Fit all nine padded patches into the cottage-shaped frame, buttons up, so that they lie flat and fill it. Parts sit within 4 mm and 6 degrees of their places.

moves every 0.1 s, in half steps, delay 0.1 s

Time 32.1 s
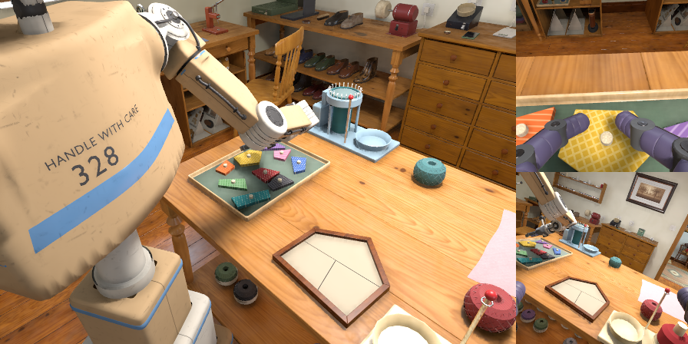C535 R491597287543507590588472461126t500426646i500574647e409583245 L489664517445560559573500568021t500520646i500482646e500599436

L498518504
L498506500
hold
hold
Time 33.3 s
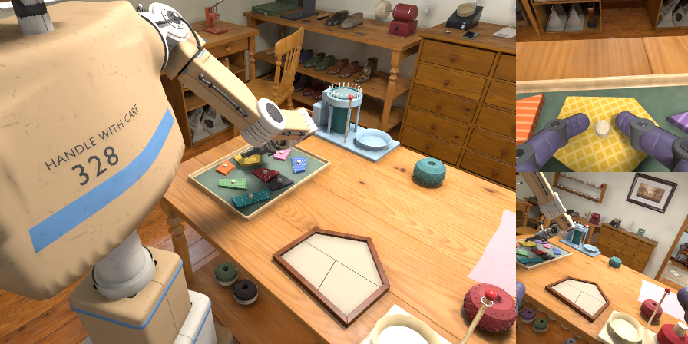C535 R491597287543507590588472461126t500426646i500574647e409583245 L489671518446560559573500568021t500520646i500482646e500600441

L498506502
L498506500
L498506500
L498506502
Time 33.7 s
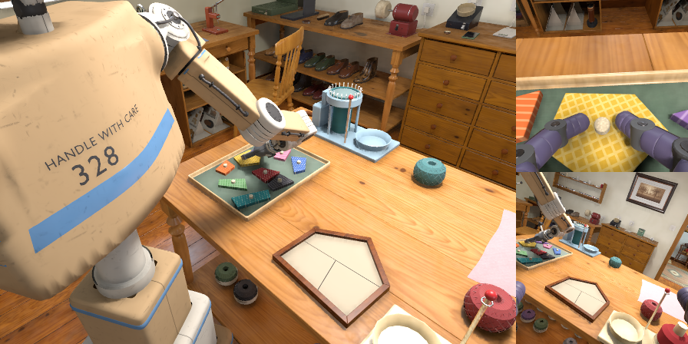C535 R491597287543507590588472461126t500426646i500574647e409583245 L489673518446560559573500568021t500520646i500482646e499600442

L498506502
L498498500
Lt500500501
hold
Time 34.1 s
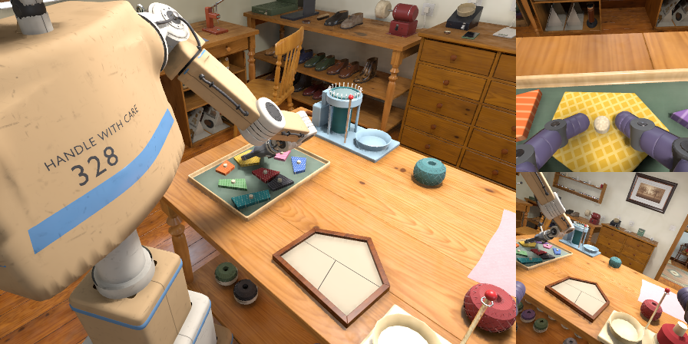C535 R491597287543507590587472461126t500426646i500574647e409583245 L489673518446560559573500568021t500519646i500481646e499600442

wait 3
Lt500497500i500502500
L498502502t500494500i500504501
Li500504500
Lt500494500i500505500
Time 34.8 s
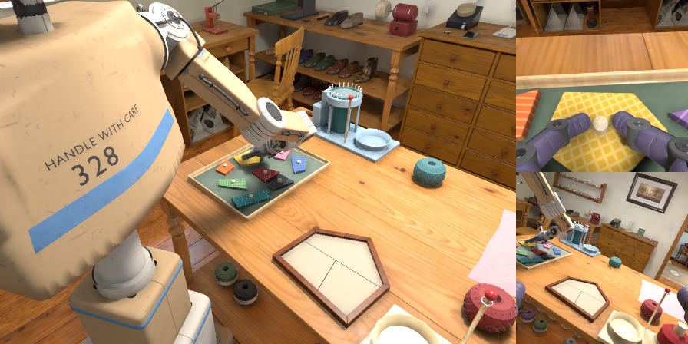C535 R491597287543507590588472461126t500426646i500574647e409583245 L489673518446560559573500568016t500516646i500483647e499600442

Lt500494500i500506500
Lt500494500i500501500
Lt500496499
L496502500t500495497i500507497
Lt500493496i500513495
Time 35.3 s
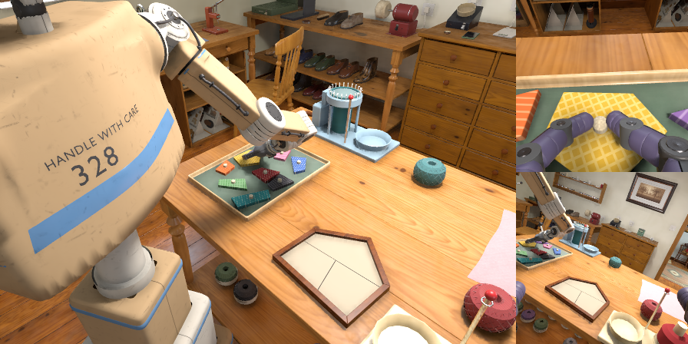C535 R491597287543507590587472461126t500426646i500574647e409583245 L489673518446560559573499568010t500512647i500485647e500600442

hold
Li500511496
Le514488496
Le525474491
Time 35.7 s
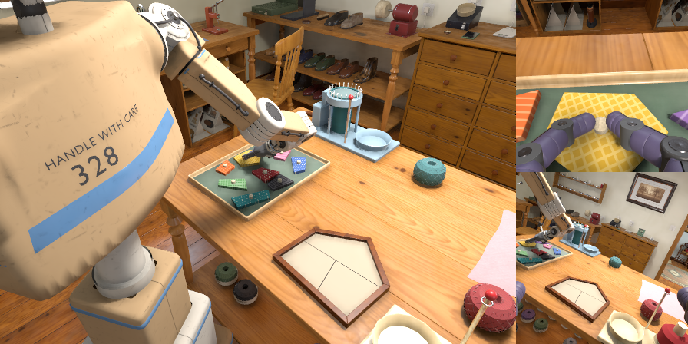C535 R491597287543507590588472461126t500426646i500574647e409583245 L489673518446560559573500568008t500511646i500487647e499600442

Le529468491
Le530466495
Le528466499
Le527466503
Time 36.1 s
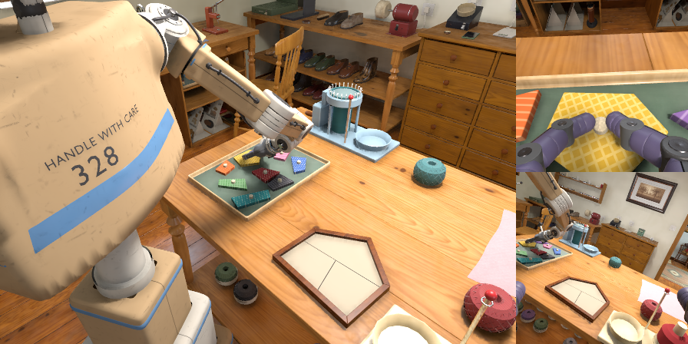C535 R491597287543507590587472461126t500426646i500574647e409583245 L489673518446560559573500568008t500511646i500487647e505595441

Le527464507
Le523466511
Le520468518
L498498500e518470518
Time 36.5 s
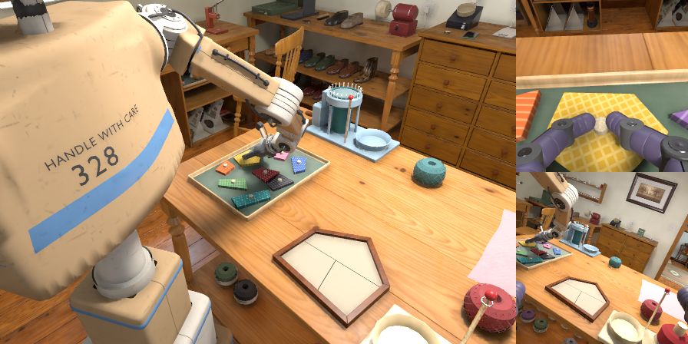C535 R491597287543507590587472461126t500426646i500574647e409583245 L489673518446560559573500568008t500511646i500487647e510587442

L498488500
L500476500500502500500
L504458500500506500500t500495498i500507497e511480471
L508448497500510500500t500496499i500505498e507482453
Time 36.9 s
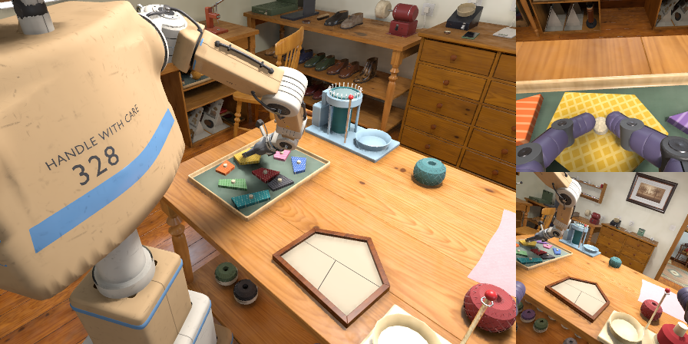C535 R492597287543507590588472461126t500426646i500574647e409583245 L489670518446560559574500567008t500511646i500487647e513582443

L523452491500524500500e496494430
L538466484500538500500i500506498e482508413
L550480476500550500500i500507497
L555492472502554500500
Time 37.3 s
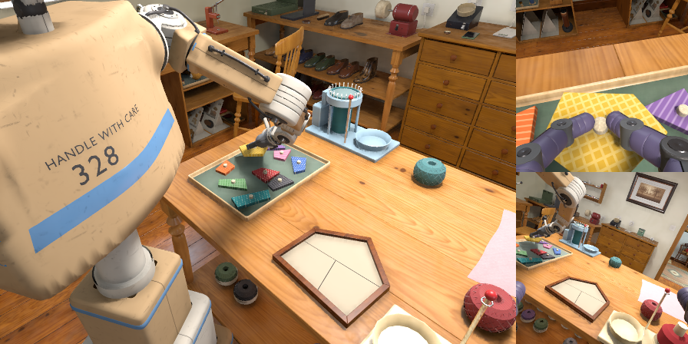C535 R492597287543507590588472461126t500426646i500574647e409583245 L496662516460561569586500551009t500512646i500486647e513581429

L559498467502556500500
L560500463500556500500i500506498e460512430
L560498461500556500500e463506440
L546500466500544500500e473502457
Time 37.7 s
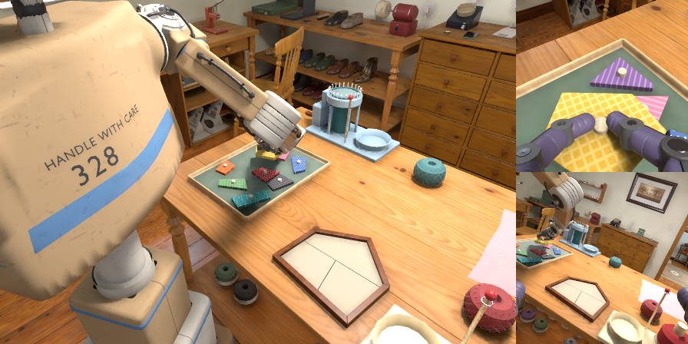C535 R491597287543507590588472461126t500426646i500574647e409583245 L509661509490560579599500513009t500512647i500486646e505584413

L520500484502522500500e488500479
Le497500494
hold
hold
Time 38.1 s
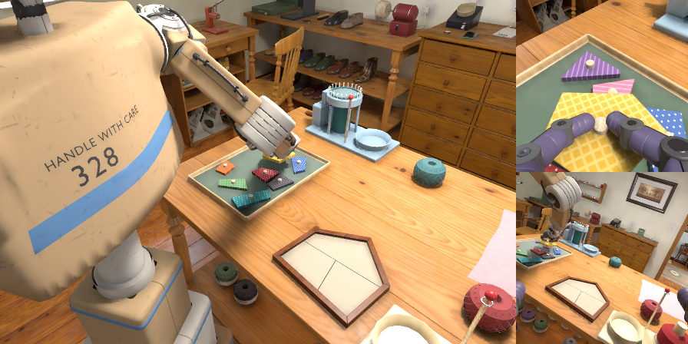C535 R491597287543507590588472461126t500426646i500574647e409584245 L514661505501560580600500498009t500512647i500486647e502584407

hold
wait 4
L501500508498504500500
L504500514498510500500
L504498516500524500500e492512503
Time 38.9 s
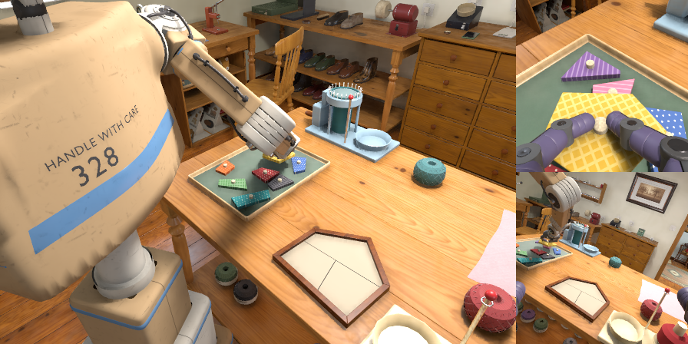C535 R491597287543507590587472461126t500426646i500574647e409584245 L514661506502560580600500497009t500512647i500486647e502584407

L504498516500538498500e490514503
L500498516500548498500e489522507
L500498516500554498500e479538512
L499500512500556500500t500495498e470550518
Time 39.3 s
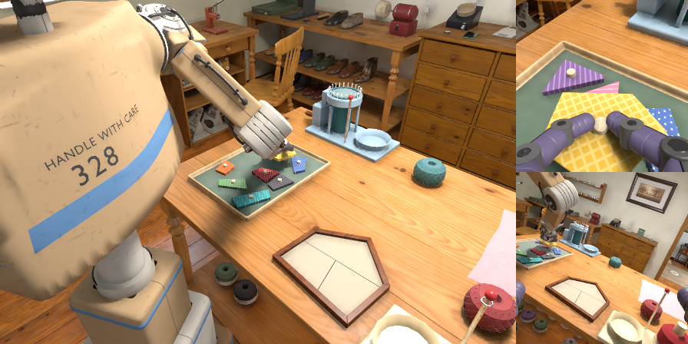C535 R491597287543507590587472461126t500426646i500574647e409583245 L516661509521560577596500474009t500512647i500486647e500587409

L499500512500556498500t500494498i500508498e457562527
L497498512500556498500t500494497i500509497e440576535
L497498512500556498500t500493497i500510496e427582549
L497500508500556498500i500511496
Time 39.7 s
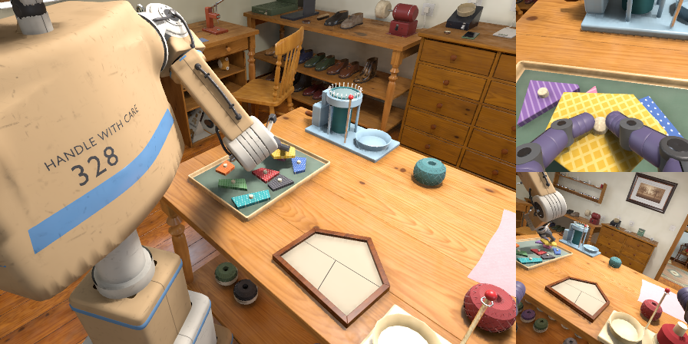C535 R491597287543507590588472461126t500426646i500574647e409583245 L517661511549560563579500439008t500511646i500486647e492599414

L497500506500556498500
L496500504500558498500e413568603
L498500502500558498500e398558610
L508500485498558498500e399540602
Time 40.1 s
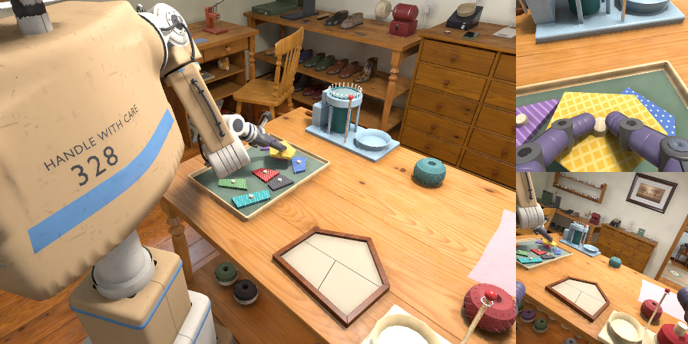C535 R491597287543507590588472461126t500426646i500574647e409583245 L517661511569560541550501413008t500511646i500487647e476614429

L520500465498558498500e410524589
L534498442498558498500e419512570
L545498422498558498500e428504561
L548498410498556498500e446498555
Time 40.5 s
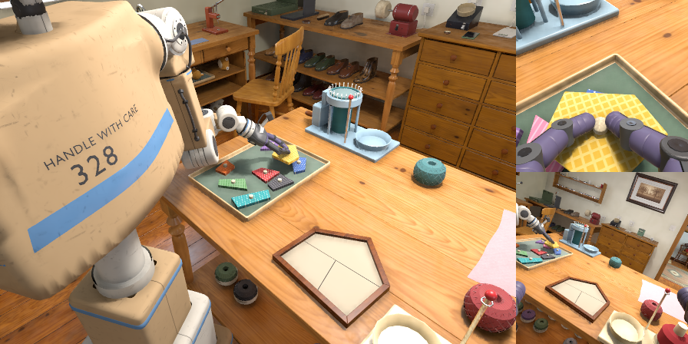C535 R491597287543507590588472461126t500426646i500574647e410583245 L522661504579560510512501401008t500511646i500487647e457620446

L549500400498558498500e464496554
L545498398498558498500e484492554
L542496396498556498500e498490555
L540496391498556498500e505486558
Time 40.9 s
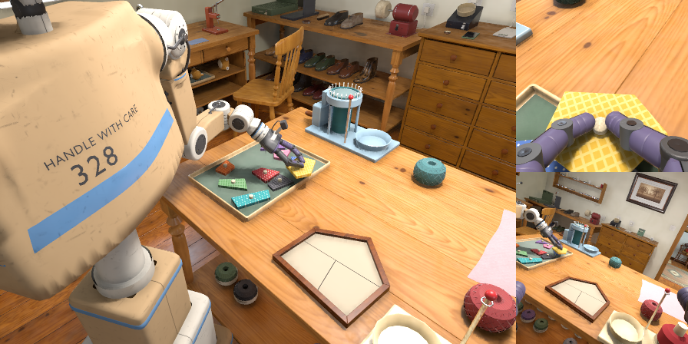C535 R491597287543507590588472461126t500426646i500574647e410583245 L532661484577560478473500404008t500511646i500487647e449620456

L540496389498556498500e515480563
L538496391498556500500e534474567
L536498395498556500500e556470566
L535498397498556500500e575464560
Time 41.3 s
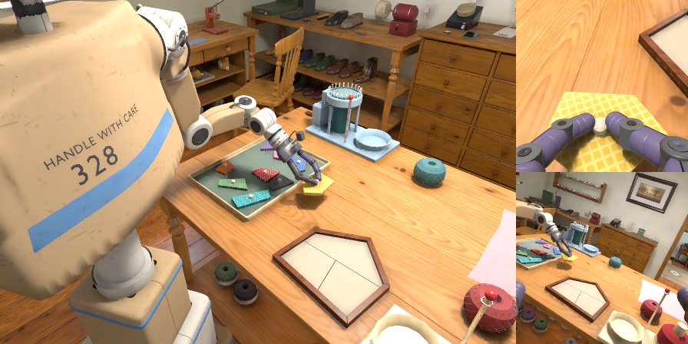C535 R491597287543507590587472461126t500426646i500574647e410583245 L541661460563560450438500422008t500511646i500487647e453616468

L533496398498556498500e594458548
L527494400498554498500e606452530
L525494403500552500500e614448513
L522496409500540500500e596456495
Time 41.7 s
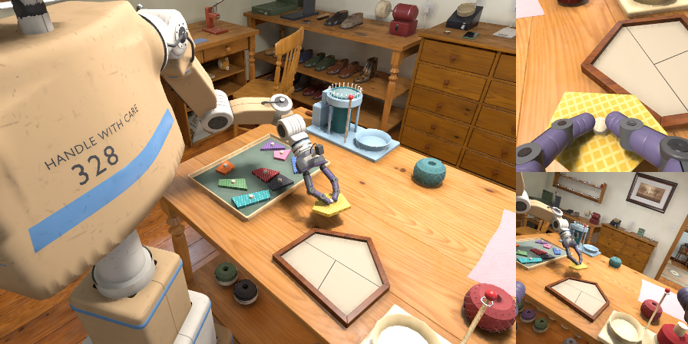C535 R492597287543507590587472461126t500426646i500574647e409583245 L547661438539559429412500452008t500511646i500487647e470608478

L520496409500528500500e576472475
L516500412500514500500
L514506414
L510518428
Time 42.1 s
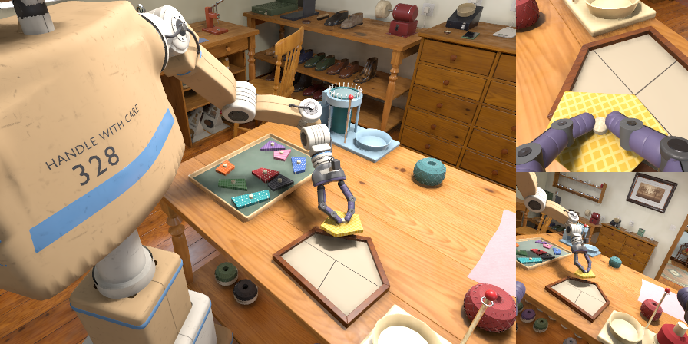C535 R492597287543507590588472461126t500426646i500574647e409583245 L552662419523559423404500472008t500511646i500487647e486603474

L506526447
L503524471
L501516492
Lt500494498i500509497
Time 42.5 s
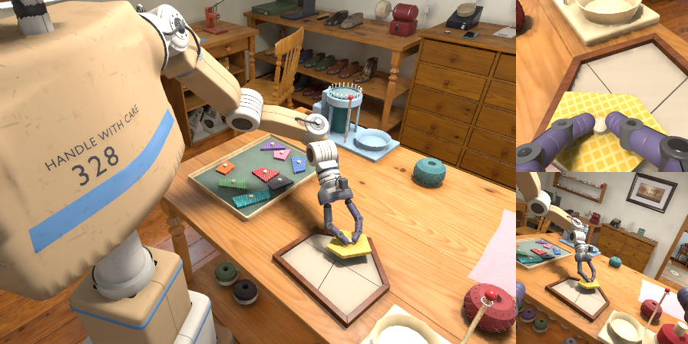C535 R491597287543507590588472461126t500426646i500574647e409583245 L553667407522559422404500472008t500511646i500487647e489604466

Lt500496499i500506498
Lt500497499
hold
Lt500496498
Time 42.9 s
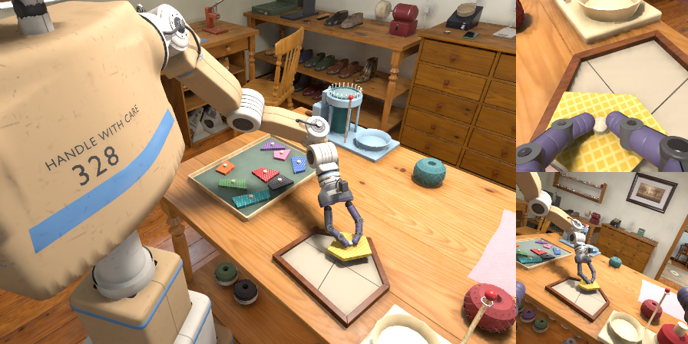C535 R491597287543507590587472461126t500426646i500574647e409583245 L554668407522559423404500472009t500512647i500486647e489604465

hold
L498496500
hold
hold
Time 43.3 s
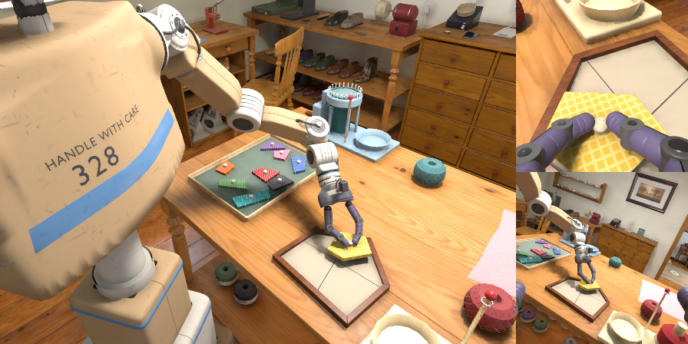C535 R491597287543507590588472461126t500426646i500574647e409583245 L554668407522559423404500472009t500512646i500486647e489604465

L500496500
L502500500500496500500
L506502501500494500500
L504504502
L502506502
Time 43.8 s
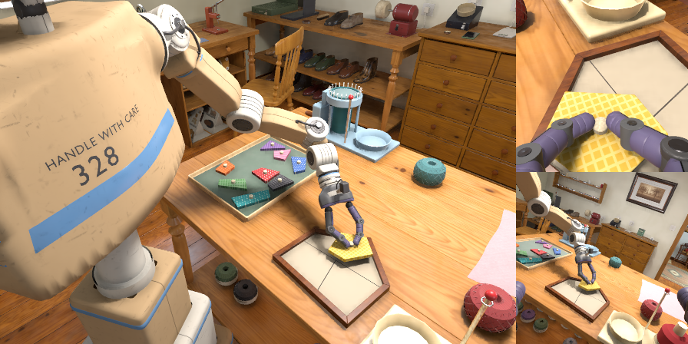C535 R491597287543507590588472461126t500426646i500574647e409583245 L555668407524559423405500470009t500512646i500486647e489604465

L498508502
L498508502
L498506502
L500506502
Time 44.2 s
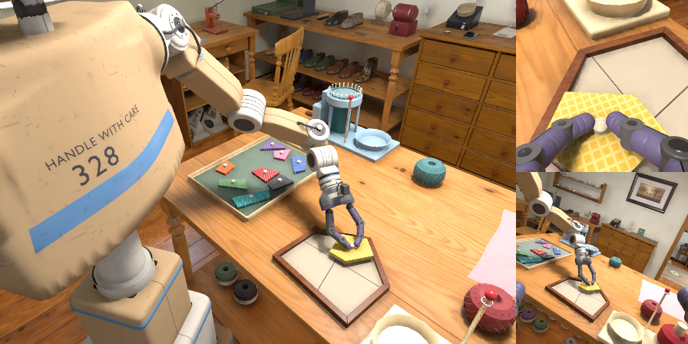C535 R492597287543507590587472461126t500426646i500574647e409583245 L555670407524559423405500470009t500512646i500486647e490604464

L500506502
L500506502
L498502500
hold
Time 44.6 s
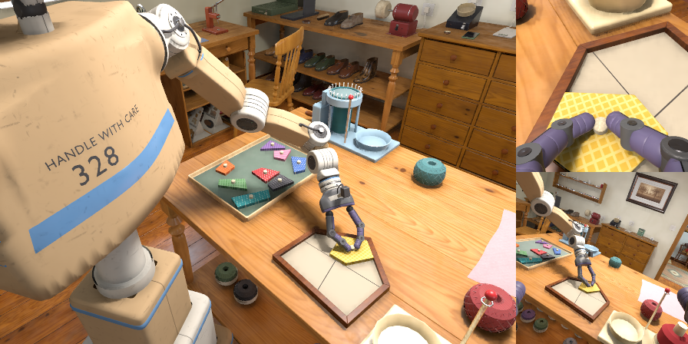C535 R491597287543507590587472461126t500426646i500574647e409583245 L556672407524559423405500470009t500512646i500487647e493603463

hold
Lt500495498i500507497
Lt500498499i500503499
Lt500501500i500499500
Lt500503500i500498500
Lt500505500i500496500
Lt500507500i500494500
Lt500507500i500494500
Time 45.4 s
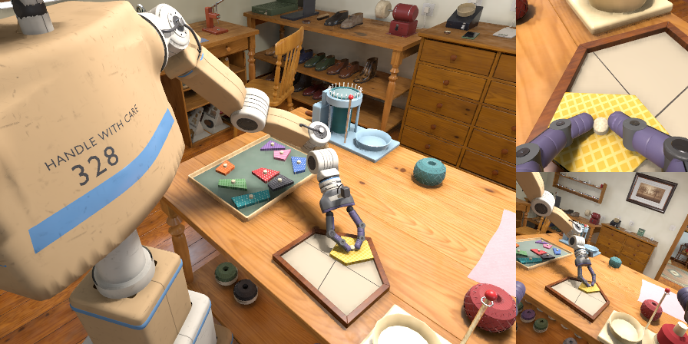C535 R491597287543507590587472461126t500426646i500574647e409583245 L556672407525559423405500470012t500514646i500485647e493603463

Lt500507500i500494500
hold
hold
L498496502t500499500i500503499
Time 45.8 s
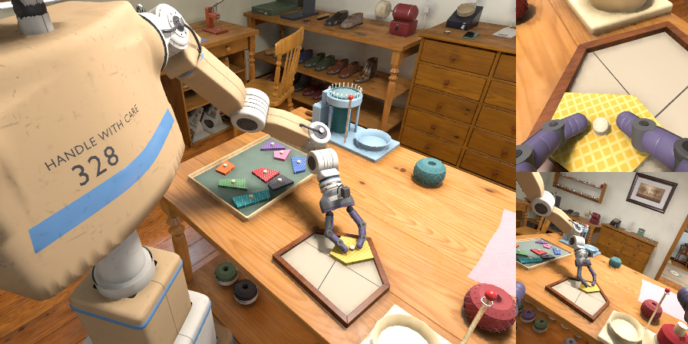C535 R491597287543507590587472461126t500426646i500574647e409583245 L556672407524559423405500470026t500521645i500479646e493603463

L498490500t500494499i500508498
L498480500t500493498i500511497
L495468509500496500500i500508498
L492460519500492500500t500496499i500506499
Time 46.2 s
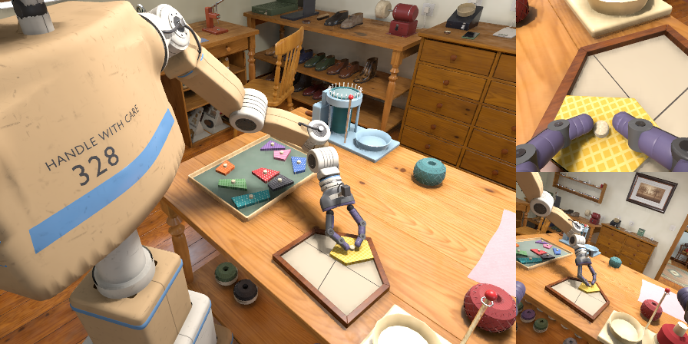C535 R492597287543507590588472461126t500426646i500574647e409583245 L556670407525559423405500469013t500516644i500487644e491603463

L486466540498482498500t500504502i500494503
L477480565498472498500
L470490588500464500500
L465496597500462500500
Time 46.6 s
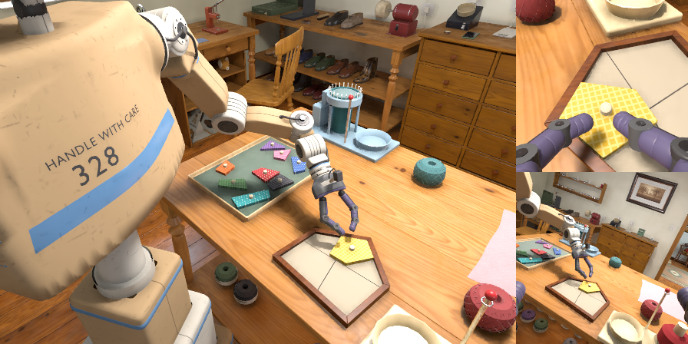C535 R491597287543507590588472461126t500426646i500574647e409583245 L553665417536560428411500455018t500518646i500484646e478608471

L461498603498458500500
L458500606498458498500i500499500
L452500608500458498500
L444500611500458500500
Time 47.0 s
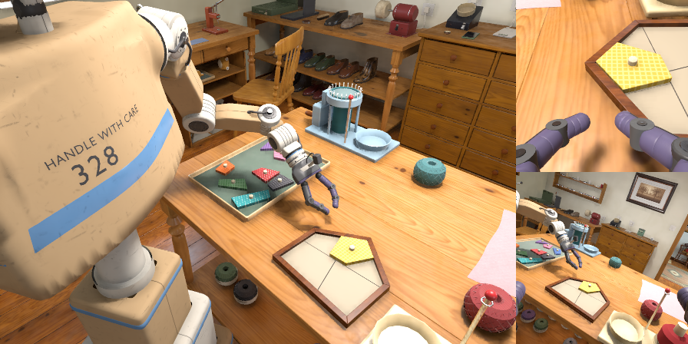C535 R491597287543507590588472461126t500426646i500574647e409583245 L545664439555560442427500431021t500519646i500482647e456611478

L438500610500458500500
L432500608500458498500
L424500605500458498500
L417502600500460500500
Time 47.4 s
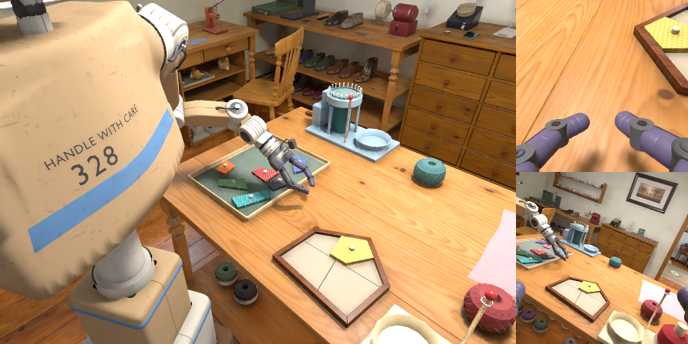C535 R491597287543507590588472461126t500426646i500574647e410583245 L532664462570560460451500413021t500519646i500482647e434609479

L416510590500462500500
L420518574500466500500
L441520549500474500500
L467518526500486500500
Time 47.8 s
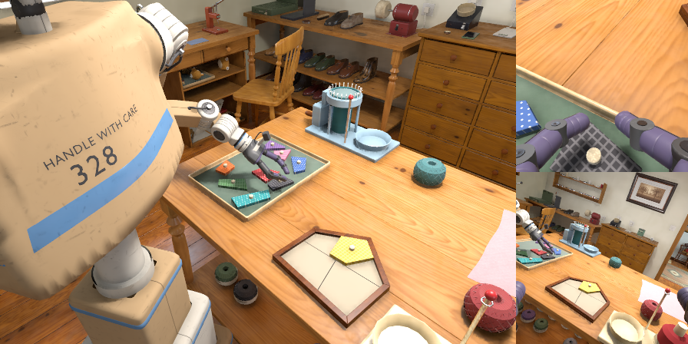C535 R491597287543507590588472461126t500426646i500574647e410583245 L515667479577560479474500403021t500519646i500482647e416605473

L487512512
hold
hold
hold
hold
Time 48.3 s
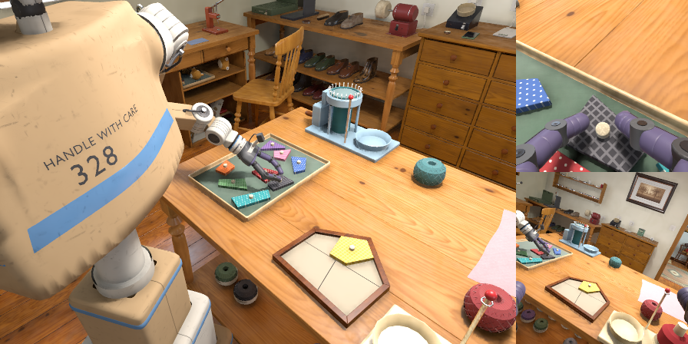C535 R491597287543507590588472461126t500426646i500574647e410583245 L513669481578560482478500403021t500519646i500482647e413605471

hold
L500498500
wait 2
L498500502
L498506502
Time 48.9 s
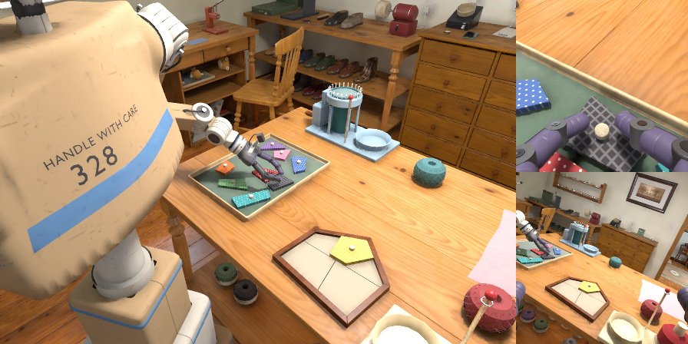C535 R491597287543507590588472461126t500426646i500574647e410583245 L513669481578560482478500403021t500519646i500482647e413605471

L500512500
L500514500
L498514500t500499500i500501500
L498510502t500497499i500506498
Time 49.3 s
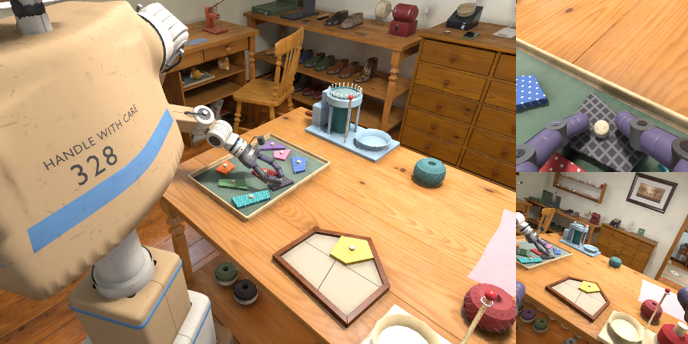C535 R491597287543507590588472461126t500426646i500574647e410583245 L513672481578560482478500403021t500519646i500482647e414606471

L498508502t500496500i500505500
Lt500496500i500505500
L496502500500498500500t500497501i500503501
L498502502t500496500i500499500
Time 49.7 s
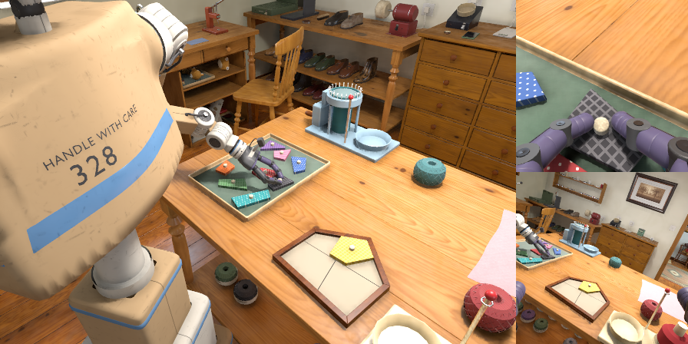C535 R491597287543507590587472461126t500426646i500574647e410583245 L513673481578560482478500403013t500516646i500486647e415606471

Lt500495500
Lt500495500
Lt500495500
Lt500498499i500504499
Lt500496498i500509497
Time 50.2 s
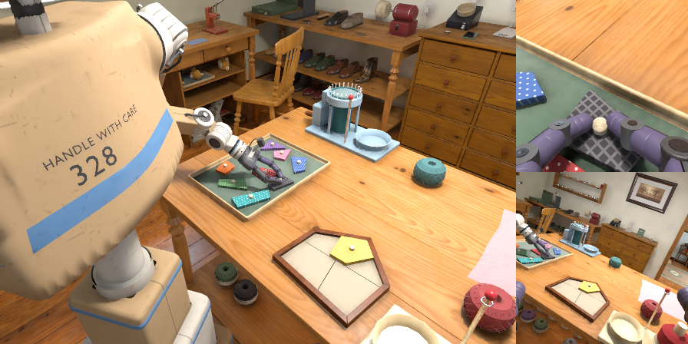C535 R491597287543507590587472461126t500426646i500574647e410583245 L513673481578559482478500402011t500511646i500484647e415607470

Lt500495497i500511496
Lt500494497
Le495486523
Li500509497e491468547
Le495458561
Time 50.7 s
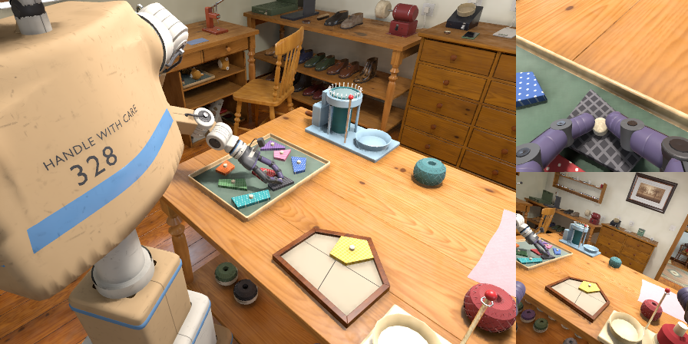C535 R491597287543507590587472461126t500426646i500574647e410583245 L513673481578559482478500402008t500511645i500486646e415606472

Le501458564
Le510456565
Le517458562
Le527458559
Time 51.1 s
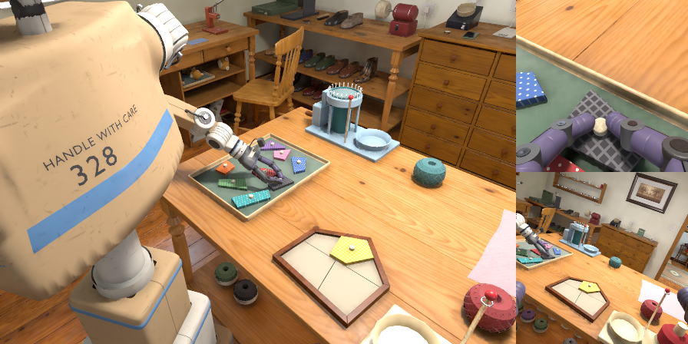C535 R491597287543507590587472461126t500426646i500574647e410583245 L513673481578559482478500402008t500511645i500487646e415597485

Le534462554
Le542464552
Le546466549
Le553470544
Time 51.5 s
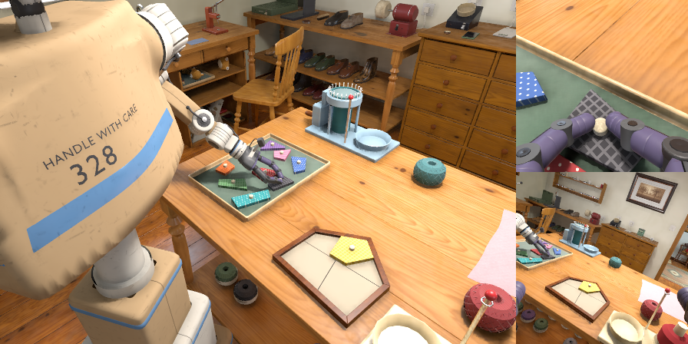C535 R491597287543507590587472461126t500426646i500574647e410583245 L513673481578559482478500402008t500511645i500487646e421589496

Le557474538
Le560478531
L496502500e563482525
L496498500e561482521
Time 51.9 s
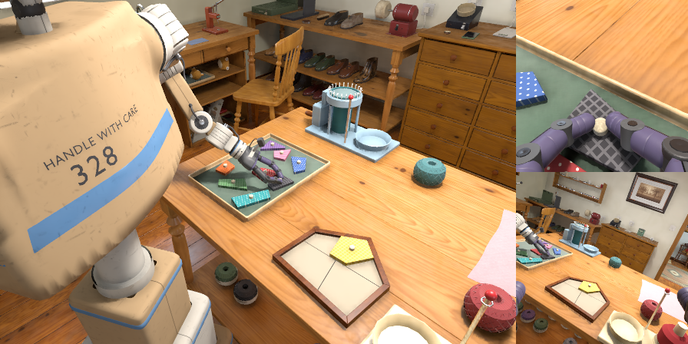C535 R491597287543507590587472461126t500426646i500574647e410583245 L513673481578559482478500402008t500511645i500486646e432583504

L496486502e544478517
L500472500t500495498i500508497e528472517
L506456495t500497499i500505498
L518448484t500498500i500504499
